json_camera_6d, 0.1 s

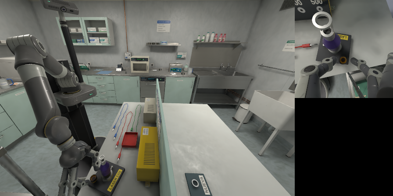R -268 361 496, 42 87 25, -27 38 -89, 40, tips 0 -32 176, 30 125 156, 0 31 178, -30 125 157. Base. Camera 1506, 1 -89 -46
{"arm": {"position": [-0.268, 0.361, 0.496], "rotation": [0.869, -0.301, -0.392, -0.267, 0.381, -0.885], "gripper": 0.040, "thumb": [0.000, -0.032, 0.176], "index": [0.030, 0.125, 0.156], "middle": [0.000, 0.031, 0.178], "ring": [-0.030, 0.125, 0.157]}, "base": [0.000, 0.000, 0.000]}

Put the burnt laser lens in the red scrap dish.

{"arm": {"position": [-0.268, 0.367, 0.499], "rotation": [0.869, -0.300, -0.393, -0.268, 0.381, -0.885], "gripper": 0.041, "thumb": [0.000, -0.033, 0.175], "index": [0.030, 0.125, 0.156], "middle": [0.000, 0.031, 0.178], "ring": [-0.030, 0.124, 0.157]}, "base": [0.000, 0.000, 0.000]}
